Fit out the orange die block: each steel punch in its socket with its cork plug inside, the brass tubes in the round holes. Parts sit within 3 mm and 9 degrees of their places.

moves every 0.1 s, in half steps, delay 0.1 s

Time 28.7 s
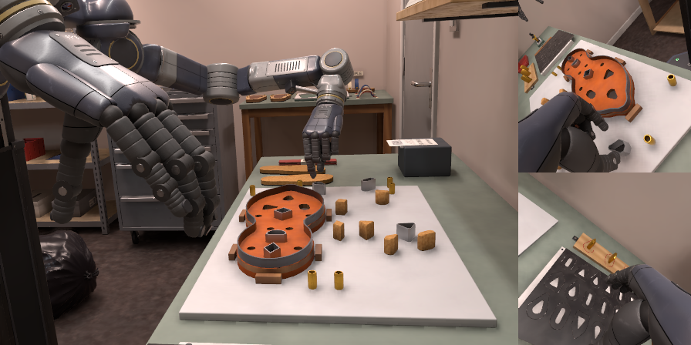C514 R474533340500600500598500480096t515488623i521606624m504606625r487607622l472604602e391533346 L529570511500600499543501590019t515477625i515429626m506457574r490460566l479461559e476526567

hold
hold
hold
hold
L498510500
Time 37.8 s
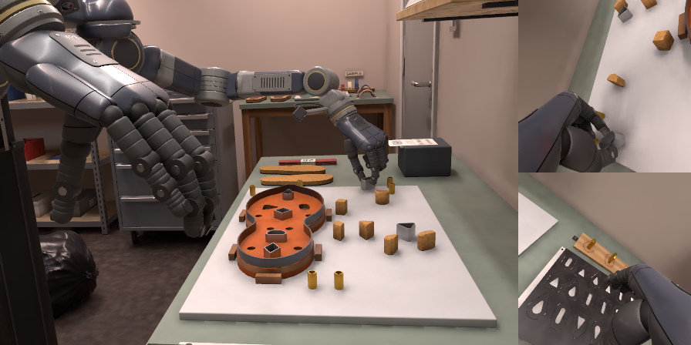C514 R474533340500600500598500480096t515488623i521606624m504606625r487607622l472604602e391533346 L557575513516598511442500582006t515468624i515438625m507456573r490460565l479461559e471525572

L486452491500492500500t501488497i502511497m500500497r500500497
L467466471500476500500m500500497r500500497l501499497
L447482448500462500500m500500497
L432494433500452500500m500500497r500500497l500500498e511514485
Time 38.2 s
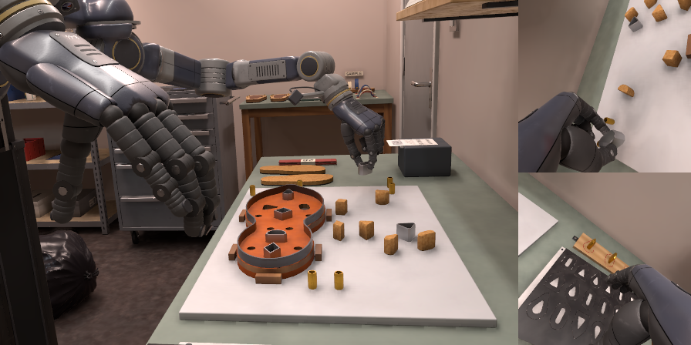C514 R474532340500600500598500480096t515488623i521606624m504606625r487607622l472604602e391533346 L552567508514598513432500574005t515467624i516438625m507456570r490460561l479460555e471520574

L424498425500444502500m500500497l500500498e526528468
L419498420500438500500
L419498420500436498500m500500497r500499497l500499498
L421500423498440500500e566512411
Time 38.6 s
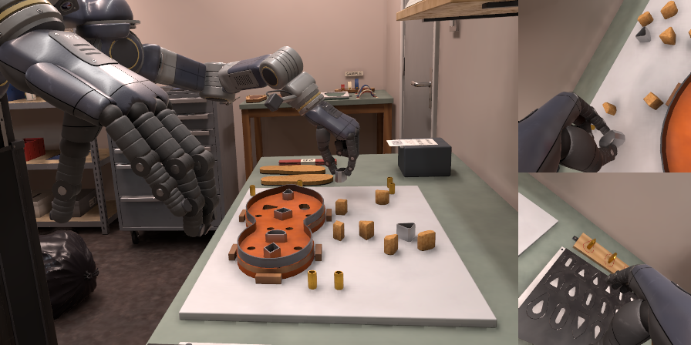C514 R474533340500600500598500480096t515488623i521606624m504606625r487607622l472604602e391533346 L532566489507598518406500533005t515467624i516438626m507456566r490460559l479460553e479526563

L429500430500446500500m500500497l500499498e566498403
L440508444500456500500e551502407
L456516459500466502500m500499498r500499499l500499499e530514426
L475524479500480502500e513516456
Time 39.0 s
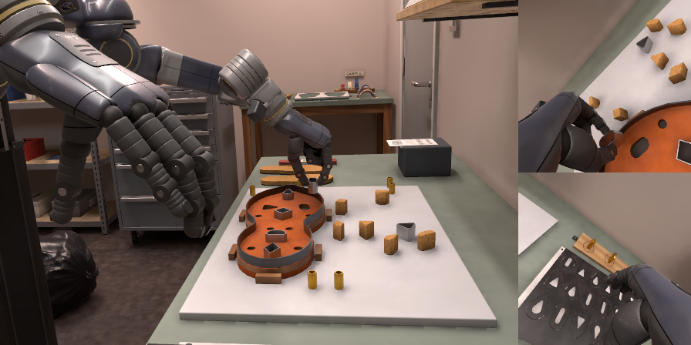C514 R474533340500600500598500480096t515488623i521606624m504606625r487607622l472604602e391533346 L520567477501598519400501503005t515467624i516438626m507456563r490459557l478459551e490527545

L490524494
L497516503r499498499
hold
L498500502
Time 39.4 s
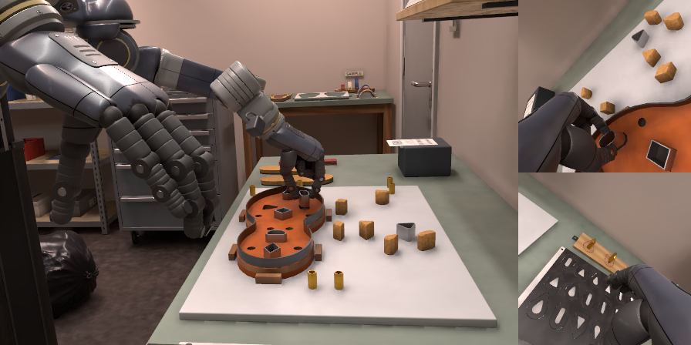C514 R474533340500600500598500480096t515488623i521606624m504606625r487607622l472604602e391533346 L518571475500598519400500497005t515467624i516438626m507455563r490458556l478458551e490529543

hold
hold
L498498502499500496500
L496498501500498492500
L496500501
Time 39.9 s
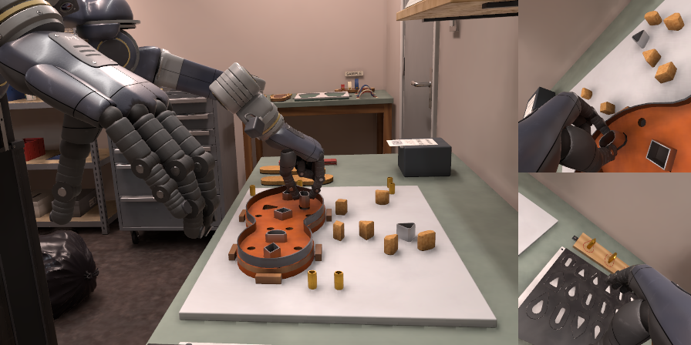C514 R474533340500600500598500480096t515488623i521606624m504606625r487607622l472604602e391533346 L518571475502598519400503496005t515467624i516438626m507455563r490457556l478458551e490529543

hold
L498504502
L498506502
L499508504
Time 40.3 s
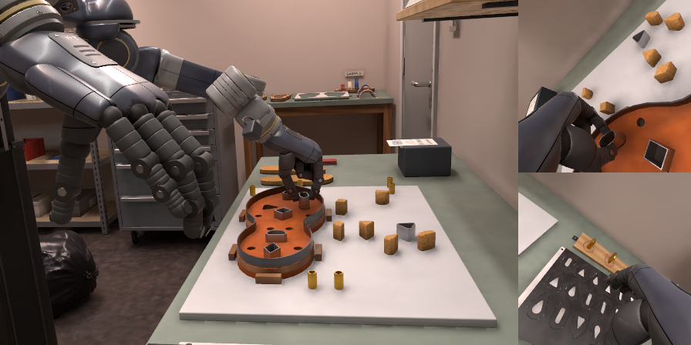C514 R474533340500600501598500480096t515488623i521606624m504606625r487607622l472604602e391533346 L518572475503598520400504496005t515467624i516438626m507455563r490457556l478458551e490530542

L498508502
L498506502
hold
hold
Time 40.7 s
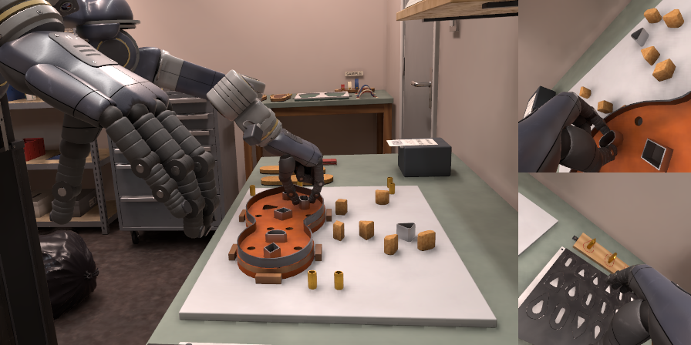C514 R474533340500600500598500480096t515488623i521606624m504606625r487607622l472604602e391533346 L518574475503598520400504496005t515467624i516438626m507455563r490457556l478458551e489530543

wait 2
L498502502t501492497i501509497
Lt500497499i500503499
L498502502t500501500i500499500
Lt500502500i500498500
